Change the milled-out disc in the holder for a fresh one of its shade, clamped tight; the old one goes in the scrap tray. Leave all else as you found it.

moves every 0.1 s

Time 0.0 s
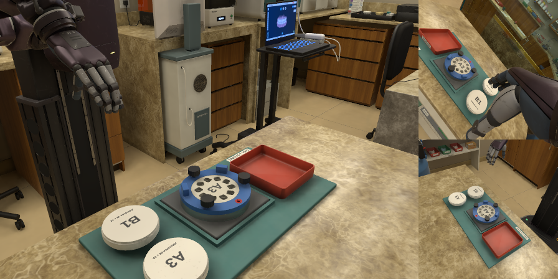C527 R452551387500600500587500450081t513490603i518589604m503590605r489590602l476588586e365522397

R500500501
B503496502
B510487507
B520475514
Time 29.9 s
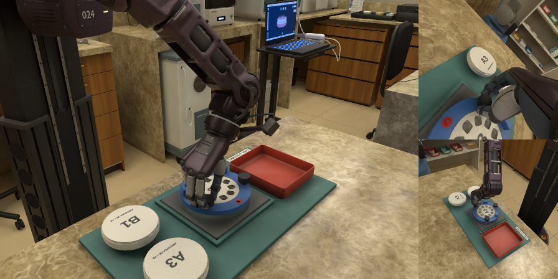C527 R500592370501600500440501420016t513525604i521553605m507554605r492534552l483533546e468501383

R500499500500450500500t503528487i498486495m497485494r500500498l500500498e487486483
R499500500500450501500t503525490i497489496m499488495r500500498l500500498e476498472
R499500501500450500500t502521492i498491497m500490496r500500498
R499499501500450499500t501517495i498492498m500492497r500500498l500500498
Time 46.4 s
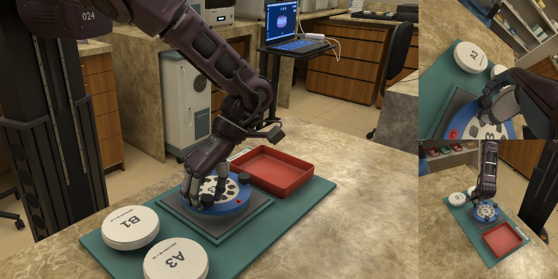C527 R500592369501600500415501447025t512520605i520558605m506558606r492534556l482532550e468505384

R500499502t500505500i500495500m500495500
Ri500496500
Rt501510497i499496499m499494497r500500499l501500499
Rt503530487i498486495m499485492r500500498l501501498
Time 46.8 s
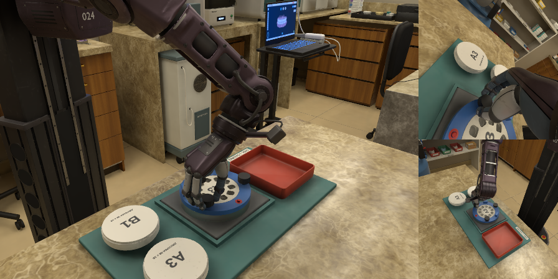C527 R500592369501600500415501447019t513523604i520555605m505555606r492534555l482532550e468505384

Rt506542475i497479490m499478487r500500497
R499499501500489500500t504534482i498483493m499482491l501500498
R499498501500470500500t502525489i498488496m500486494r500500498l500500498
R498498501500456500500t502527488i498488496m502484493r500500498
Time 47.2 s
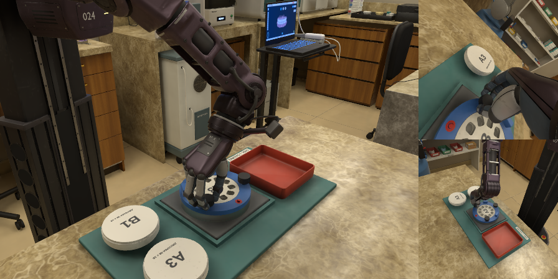C527 R500592369500600501433501426016t514525604i520553605m504555605r492534552l482533547e468502383

R498498501500451500500t501529486i497487495r500500498l500500498
R498499501500450500500r500500498e481489478
R499499500500450500500t500525489i498489496m499487494r500500498l500501498e470502467
R499499500500450500500t499522491i498490497m499488495r500500498
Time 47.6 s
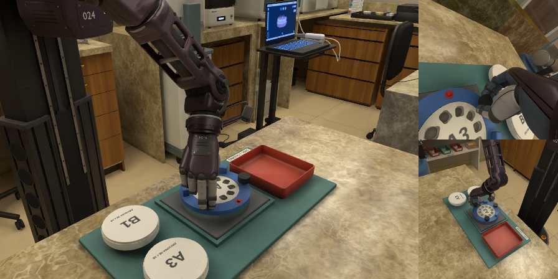C527 R500592370500600501499501400016t514525604i520553605m505554605r492534550l482534545e460498374

R499499500500450499500t499521492i498491497r500500498l500501498
R499499501500450499500t498520492i498492497m500489495r500501498
R499499500500451500500
R499498500500451500500t499521492l500501499
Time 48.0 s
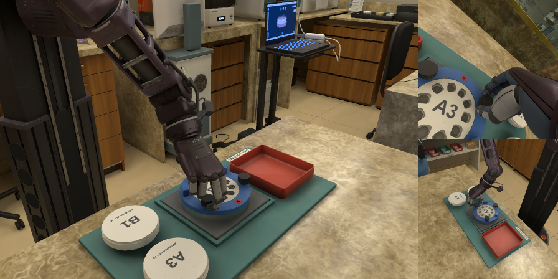C527 R500592370499600501565502424017t513524604i520553604m506555605r492534548l482534543e450495366

R499498499500450500500t500525490i499490496m499487494r500501499
R499498499500449500500t500529487i498488495m499485493
R499498499499449500500i498488496
R500498499499460499500t501530487r499501500
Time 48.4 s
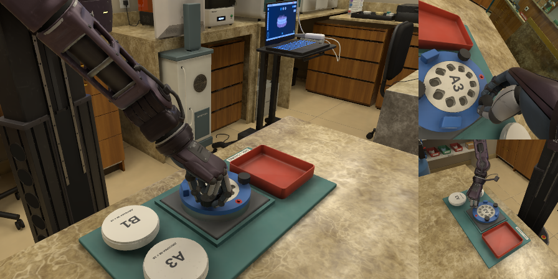C527 R500592370498600500599502486016t513525604i520553604m505555605r492535547l482535543e438496359

R500498498500481499500m499484493
R501498498500495499500t501529487
Rt500527488m500485493
Rt499525489i498490496m501486494
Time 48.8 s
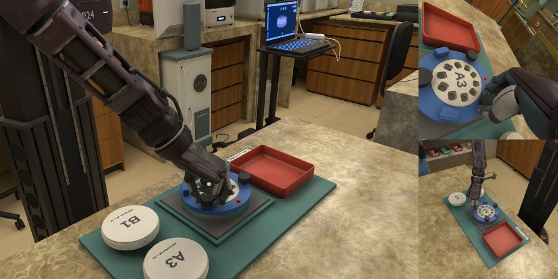C527 R499592370499600500600501496016t513525604i520553605m504554605r491536547l482535543e436496358

Rt499524490m501487494
Rt499523491i498491497
Rm500488495
Rt499518494i499493498m500491496
Rt499506498i500498499m500497499
Rt500499500i500501500m500501500
Rt500497500i500503500m500503500
Rt500496500i500505500m500505500
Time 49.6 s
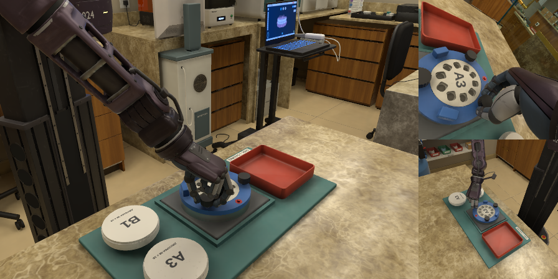C527 R500591370499600500600501496021t514522604i520555605m505556605r491536547l482535543e436496358

Rt499494500i500508500m500506500r500500501l501498502
Rt499494500i500506501m500504500r500498505l500499502
Rt499497500i500503501r500499504l500498505
R500499502500503500500l500499503
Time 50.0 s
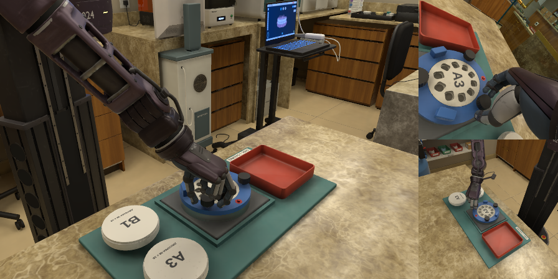C527 R500591369499600500600501495034t513516604i520562605m505562605r491534551l482534545e436496358

R500499502500520500500t500501500r500500502
R500500502500538500500l501500501
R499500501500548500500r500500502l501500501e484542496
R499499500500550500500l500500501
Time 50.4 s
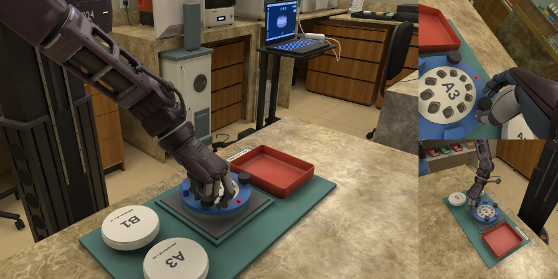C527 R501591371500600501588501453033t513517604i520562606m505562605r491534553l482533548e434504357

R496499497500551501500r500500502l500500501
R500499501499550500500l500500501e531508515
R501500502499549500500l501500501e536501518
R501500502499550500500l501500501e542493523
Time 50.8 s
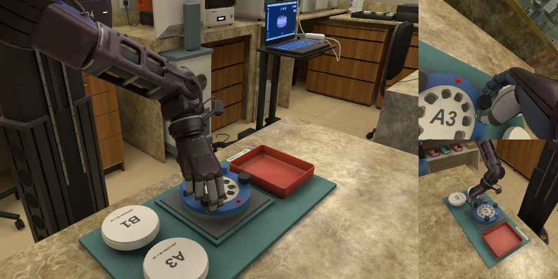C527 R500591370500600502534502406032t513517604i520562606m505562605r491534555l482533549e443510362

R500500501499550501500r500499501e544485527
R500498500499550501500l500500501e543483530
R500498500499550500500e538485531
R501498500499550500500e531490530
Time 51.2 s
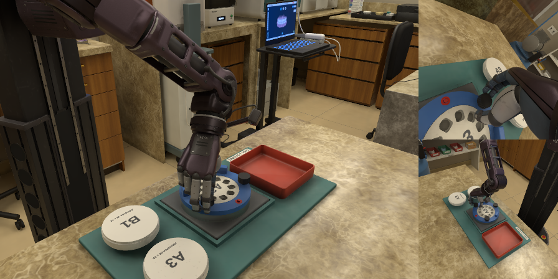C527 R499592370500600502462502407032t513517604i520562606m505562605r491534556l482533550e459505374

R501497499499550500500e525499527
R501497500499546500500e520501525
R500498501499529500500
R501499501500511500500
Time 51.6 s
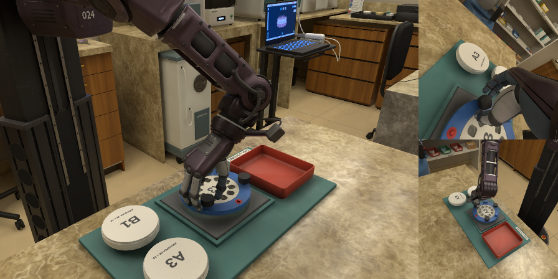C527 R500591370501600500416501445032t513517604i520562606m505562605r491534556l482533550e468505383

R499499501500502500500
R499499501
hold
Rt500505500i500494500m500495500
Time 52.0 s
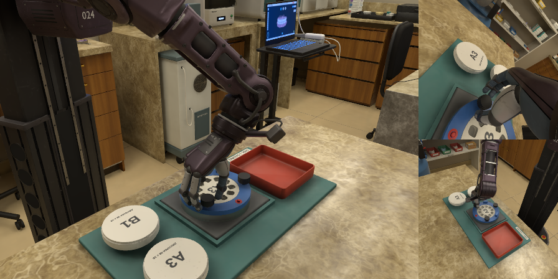C527 R500591369501600500415501447032t513517604i520562606m505562605r491534556l482533550e468505383

hold
Ri500493500m500495500
Rt500504500i500495500m500495500
hold
Rt500499500m500499500
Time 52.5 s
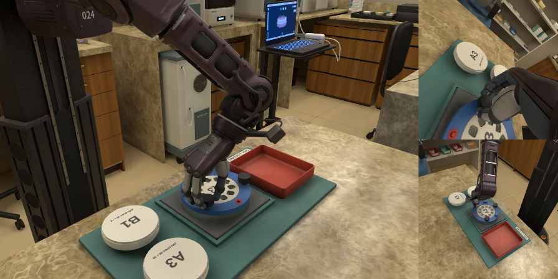C527 R500591369501600500415501447021t513521604i520554606m505555606r491534556l482533550e468505383

Rt502519494i498488496m500491496r500500498l500500499
Rt504536482i496480491m500483491l501500498
R500499501500489500500t506541476i496477489m499480489r500500497e501493500
R500499501500470500500t505538479i497479490m499482490l501500498
R500499501500456500500t505536481i498479491m498483491r500500498l501500498
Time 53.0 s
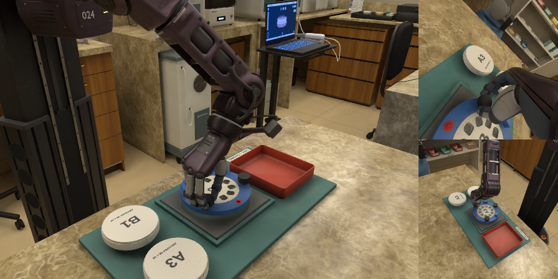C527 R500591370500600501433501426016t512524604i523551605m509554605r491533553l483533548e468502383

R500499500500451500500t505532484i496483493m496484492r500500498
R499499500500450500500t506526489i494489496m495486494r500500498l500500498e481488478
R499499501500450500500t508519493i494494498m496490496r500500498l500500498e470502467
R499500501500451500500t506514496i497494498m499494498r500500498
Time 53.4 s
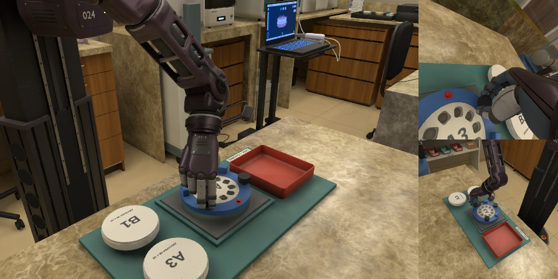C527 R500591370499600501499501400017t515524604i520553606m505553605r492533551l482533545e460498375

R499500501500450499500t503511497i498494498m500496498r500500498l500500498
R500500501500450499500t499510497m500497499r500501498l500501498
R500500502500450500500t498513496i499492497m500496498
R500499501500450500500t499520493i499488496m500492497
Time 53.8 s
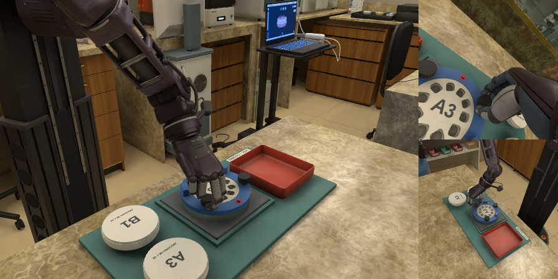C527 R500591370499600501566501425018t515523604i520553605m505554605r492534548l482534543e450495366

R500499501500451500500t501528488i498484494m499488495r500501499l500501500
R500499500500451500500t502533485i497482493m499485493
R499500501500450500500r500501499l500501499
R500499500500461500500i496481493r500501499
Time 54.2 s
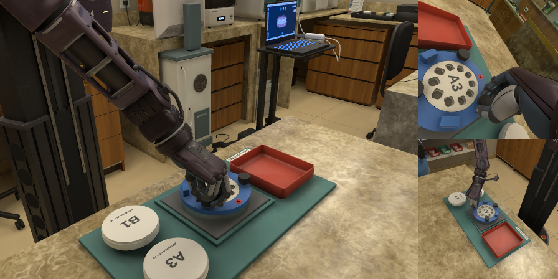C527 R500591370499600500599501487016t515525604i521553605m503553604r492535548l482535543e438495359

R500499500500481499500t501530486i496482493m501487494
Rt500526489i497484494m501489495r500501499
Rt499522492i498486496m501491497
Rt498519493i499488496m501492497
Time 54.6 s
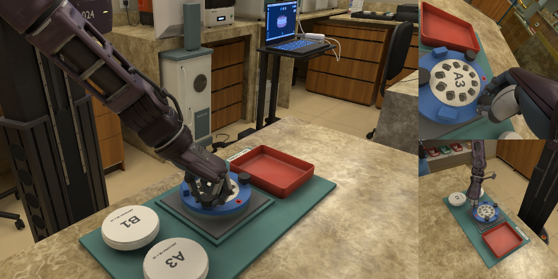C527 R500591370499600500600501496016t515524604i520553606m504553605r492536547l482535542e435496358

Rt497516495i499489497m501493498
Rt497512496i499491497m500495498
Rt497510497i499493498m500496498
Rt498507499i499495499m500497499
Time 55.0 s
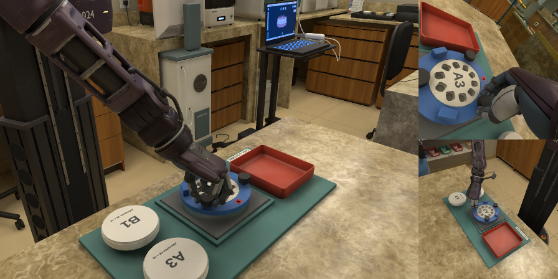C527 R500591370499600500600501495018t514523604i521553606m505554605r492536547l482535542e435496358

Rt500503500i500498500m500499500
Rt501500500i500501500m500501500
Rt500498500i500503500m500503500
Rt500496500i499505500m500505500
Rt499493500i500510499m500507500r500499503l500499503
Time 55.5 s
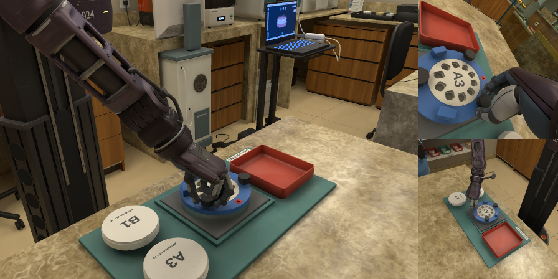C527 R500591369499600500600501495025t514520605i521557606m505558606r492536547l482535542e435496358

Rt499495500i499507499
Rt499498500i499503500m500503500r500498506l500498505
Ri499500500r500499503l500499502
hold
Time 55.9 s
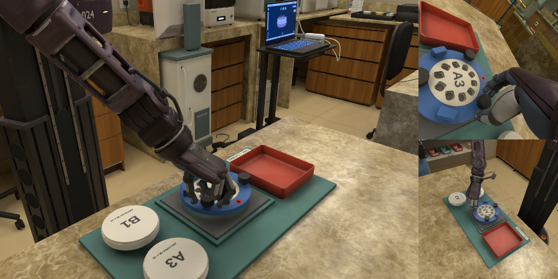C527 R500591369499600500600501495033t513516605i520562606m505562605r492534552l481533547e435496358

R500499501500503500500r500500502l501500501
R501499501500520500500
R500500502500538500500
R499500501500548500500r500500502l500500501e484541496
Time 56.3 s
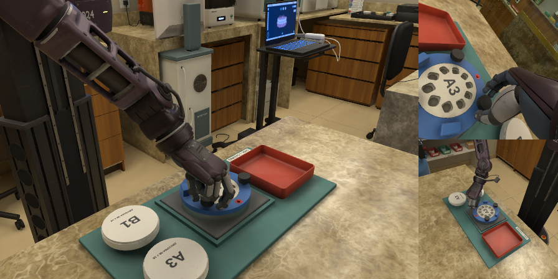C527 R500591370500600501592500460033t513517605i520562605m505562605r492534554l482533548e436498358

R499499501500550500500l500500501
R496500497500551501500l500500502e513523508
R500499501499549500500e531509515
R501500502499549501500e535504518
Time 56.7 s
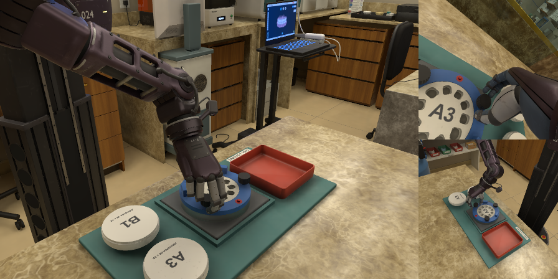C527 R499592369500600502542502409033t513517605i520562605m505562605r492534555l482533550e439510360

R501500502499550501500e542493523
R500499501499550500500e545484527
R500498500499550500500e543482530
R500497500499550500500e538484531
